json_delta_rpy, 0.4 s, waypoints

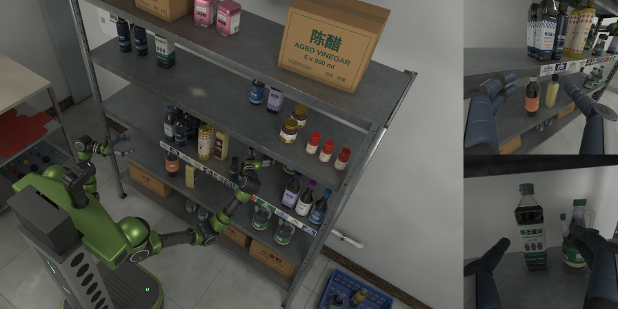R 798 -431 1126, 99 -10 0, -10 -99 0, 100, tips 0 -59 146, 12 58 147, -12 58 147. L 507 236 977, 84 -53 -8, -53 -85 -1, 74, tips 0 46 146, 12 -45 147, -12 -45 147. Base. Camera -370 -883 2442, 59 32 -74, 56 -83 8

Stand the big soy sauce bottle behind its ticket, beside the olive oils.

{"right": {"position": {"x": 84.1, "y": 18.3, "z": 0.4}, "rotation": {"roll": 0.0, "pitch": -0.1, "yaw": -0.1}, "grip": 0.80, "thumb": {"thumb_x": 0.0, "thumb_y": -0.2, "thumb_z": 0.0}, "index": {"index_x": 0.0, "index_y": 0.6, "index_z": -0.1}, "middle": {"middle_x": 0.0, "middle_y": 0.3, "middle_z": 0.0}}, "left": {"position": {"x": -0.1, "y": 0.1, "z": 0.0}, "thumb": {"thumb_x": 0.0, "thumb_y": -0.1, "thumb_z": 0.1}, "index": {"index_x": 0.0, "index_y": -0.1, "index_z": 0.0}, "middle": {"middle_x": 0.0, "middle_y": -0.1, "middle_z": 0.0}}, "base": {"forward": 0.0, "left": -0.2, "turn_left": 0.0}}
